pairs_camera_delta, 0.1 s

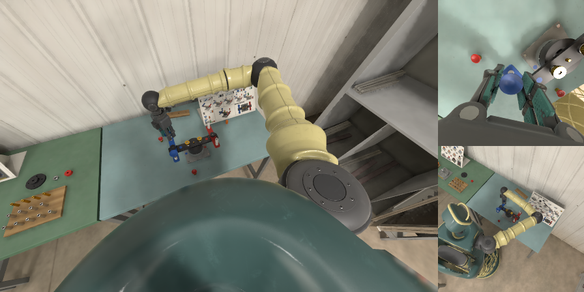R -286 -66 823, 0 55 84, 80 50 -33, 38. Base. Head -33 57. Camera 805, 0 -55 -83

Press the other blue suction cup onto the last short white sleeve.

position x=+0 y=+0 z=-1 rotation rx=-0.1 ry=+0.0 rz=+0.0 grip=-9 | base forward=+0 left=+0 turn_left=+0.0 | head pan=+0.1 tilt=+0.0
